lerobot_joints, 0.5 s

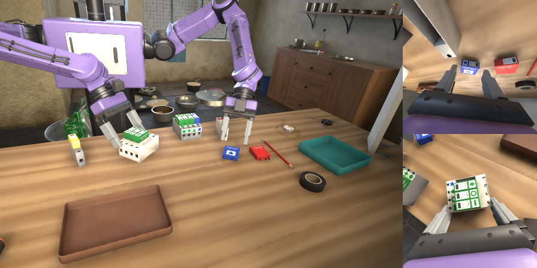R joints 103 18 73 106 57 56 34, 478 107 42, 37 45 -82, 77 -64 0, 89. L joints 163 52 -11 105 -20 -30 -38, 534 415 42, 49 -27 -83, 48 88 0, 58. Torso joints 623. Camera 1096 146 382, -85 25 -47, 24 97 7
{"right_j1.pos": 103.3, "right_j2.pos": 17.6, "right_j3.pos": 73.4, "right_j4.pos": 106.5, "right_j5.pos": 57.4, "right_j6.pos": 55.7, "right_j7.pos": 34.0, "right_grip.pos": 95, "left_j1.pos": 162.8, "left_j2.pos": 52.2, "left_j3.pos": -11.2, "left_j4.pos": 105.4, "left_j5.pos": -20.0, "left_j6.pos": -29.7, "left_j7.pos": -37.7, "left_grip.pos": 62, "t1.pos": 623.4}

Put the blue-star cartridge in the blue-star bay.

{"right_j1.pos": 103.3, "right_j2.pos": 17.4, "right_j3.pos": 73.2, "right_j4.pos": 106.4, "right_j5.pos": 57.1, "right_j6.pos": 55.8, "right_j7.pos": 34.1, "right_grip.pos": 83, "left_j1.pos": 158.8, "left_j2.pos": 53.9, "left_j3.pos": -10.1, "left_j4.pos": 104.8, "left_j5.pos": -21.6, "left_j6.pos": -26.7, "left_j7.pos": -39.6, "left_grip.pos": 32, "t1.pos": 623.3}
